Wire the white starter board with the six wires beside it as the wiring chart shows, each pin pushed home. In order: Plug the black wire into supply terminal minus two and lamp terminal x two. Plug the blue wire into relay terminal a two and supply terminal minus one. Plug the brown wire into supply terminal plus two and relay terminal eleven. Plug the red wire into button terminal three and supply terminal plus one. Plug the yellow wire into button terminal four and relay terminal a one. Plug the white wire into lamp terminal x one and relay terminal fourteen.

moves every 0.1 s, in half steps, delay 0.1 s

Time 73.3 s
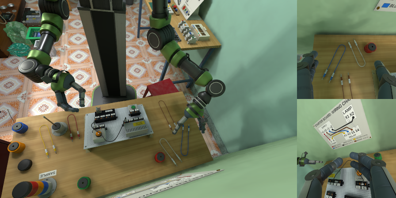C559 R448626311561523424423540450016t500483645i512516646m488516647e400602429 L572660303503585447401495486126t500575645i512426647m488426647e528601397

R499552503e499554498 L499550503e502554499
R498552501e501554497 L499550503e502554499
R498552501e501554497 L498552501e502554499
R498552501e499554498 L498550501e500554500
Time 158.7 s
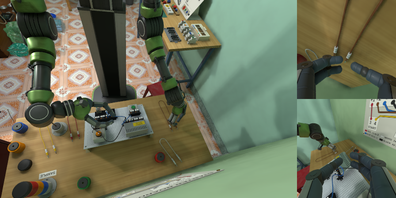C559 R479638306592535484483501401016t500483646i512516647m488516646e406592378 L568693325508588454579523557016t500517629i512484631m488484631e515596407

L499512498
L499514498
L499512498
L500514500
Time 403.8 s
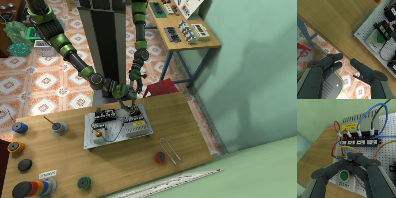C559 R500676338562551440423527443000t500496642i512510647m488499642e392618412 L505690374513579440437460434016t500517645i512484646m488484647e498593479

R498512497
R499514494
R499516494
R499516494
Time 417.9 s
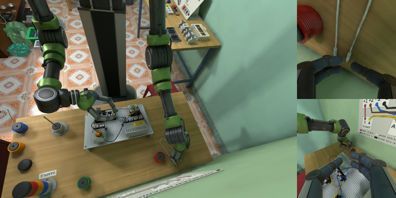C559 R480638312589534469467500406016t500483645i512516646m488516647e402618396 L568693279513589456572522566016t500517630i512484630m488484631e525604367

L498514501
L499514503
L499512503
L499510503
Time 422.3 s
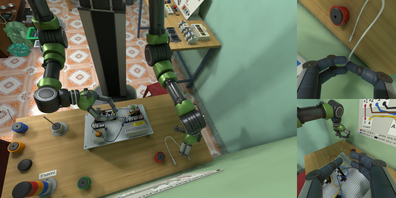C559 R480638312589534469467500406016t500483645i512516646m488516647e402618396 L568667279498584445562544565000t500508630i512492632m488496630e525610378

L504368502472492539500
L500368504472492539500
L493366508472492539500
L485366511472492539500
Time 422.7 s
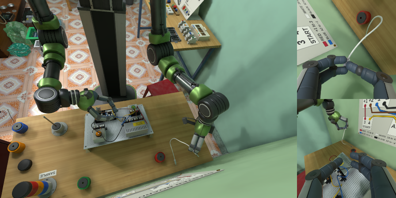C559 R480638312589534469467500406016t500483645i512516646m488516647e402618396 L568645278483572432547566559000t500508630i512492632m488496629e529610381

L476368514472494539500
L468370516472494539500
L462372518471496538500
L456376519471496538500
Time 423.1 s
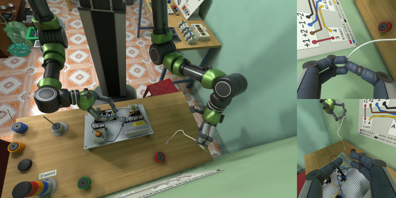C559 R480638312589534469467500406016t500483645i512516646m488516647e402618396 L565623280472555421527583549000t500508630i512492632m488496629e532610382

L451382519471498538500
L442388524472498539500
L431396529474498543500
L414408536477500544500
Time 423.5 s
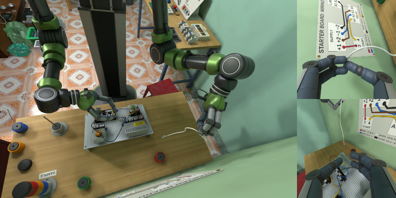C559 R480638312589534469467500406016t500483645i512516646m488516647e402618396 L557603283465535413507593535000t500508630i512492632m488496629e532611385

L402422539481502543500
L392440542487504542500
L391456540490506538500
L398472539492506535500
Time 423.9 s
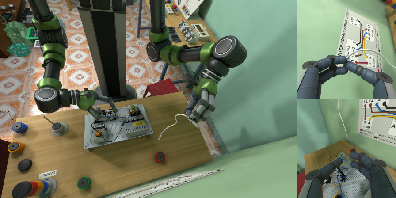C559 R480638312589534469467500406016t500483645i512516646m488516647e402618396 L542589289459516410483595525000t500508630i512492632m488496629e528614391

L410482536495506531500
L426488532498506524500
L441492525498506520500
L456494519499504514500
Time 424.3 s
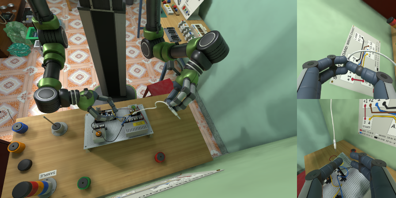C559 R480638312589534469467500406016t500483645i512516646m488516647e402618396 L527585295454506411467592523000t500508630i512492632m488496629e521617398

L469496514499504510500
L482496508
hold
hold
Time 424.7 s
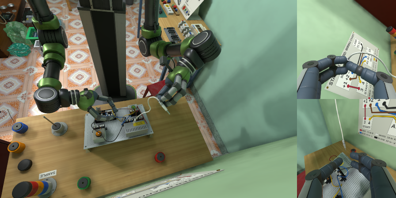C559 R480638312589534469467500406016t500483645i512516646m488516647e402618396 L521584297452502412461589523000t500508630i512492632m488496629e518617402

hold
hold
hold
hold
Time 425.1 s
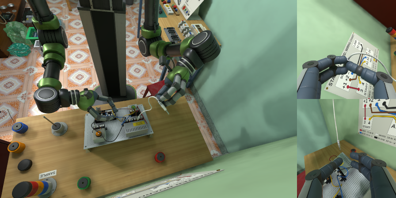C559 R480638312589534469467500406016t500483645i512516646m488516647e402618396 L521584297452502412461589523000t500508630i512492632m488496629e518617402

hold
hold
hold
hold
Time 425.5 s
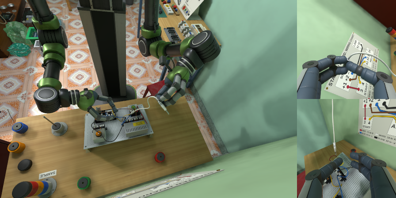C559 R480638312589534469467500406016t500483645i512516646m488516647e402618396 L521584297452502412461589523000t500508630i512492632m488496629e518617402

hold
hold
hold
hold
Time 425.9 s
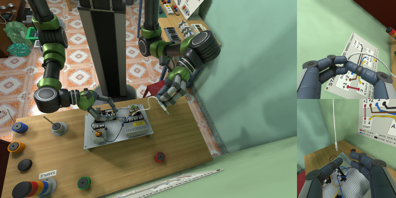C559 R480638312589534469467500406016t500483645i512516646m488516647e402618396 L521584297452502412461589523000t500508630i512492632m488496629e518617402

hold
hold
hold
Li500506496
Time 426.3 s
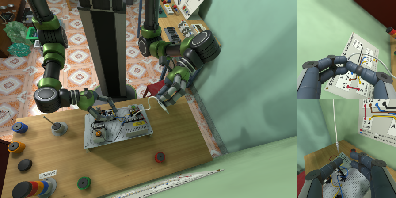C559 R480638312589534469467500406016t500483645i512516646m488516647e402618396 L521584297452502412461589523000t500508630i512492632m488496629e518617402

hold
hold
hold
hold
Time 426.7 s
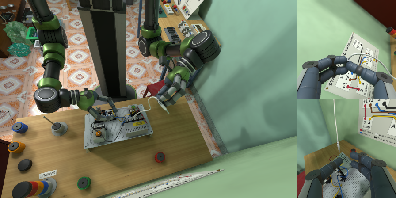C559 R480638312589534469467500406016t500483645i512516646m488516647e402618396 L521584297452502412461589523000t500508630i512492632m488496629e518617402

hold
hold
hold
hold
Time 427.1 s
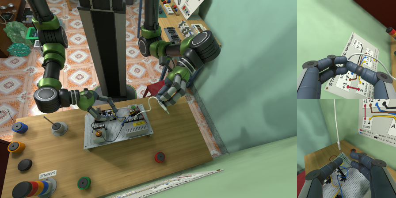C559 R480638312589534469467500406016t500483645i512516646m488516647e402618396 L521584297452502412461589523000t500508630i512492631m488496629e518617402

hold
hold
hold
hold
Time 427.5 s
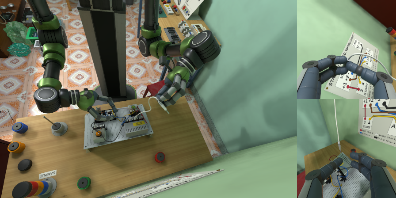C559 R480638312589534469467500406016t500483645i512516646m488516647e402618396 L521584297452502412461589523000t500508630i512492631m488496629e518617402

hold
hold
hold
hold
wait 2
